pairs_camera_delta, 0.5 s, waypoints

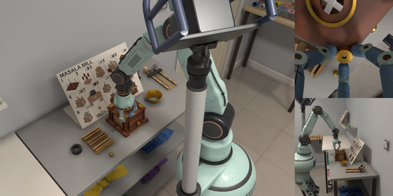R -104 84 1265, -1 73 69, 74 47 -48, 26, tips 0 -21 146, 18 11 147, -18 10 147. Base. Camera 1049, 2 -73 -68

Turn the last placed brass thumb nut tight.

position x=+0 y=+0 z=+0 rotation rx=+0.1 ry=-5.2 rz=-4.8 grip=-19 thumb thumb_x=+0 thumb_y=+6 thumb_z=-2 index index_x=-6 index_y=-4 index_z=-3 middle middle_x=+8 middle_y=-4 middle_z=-2
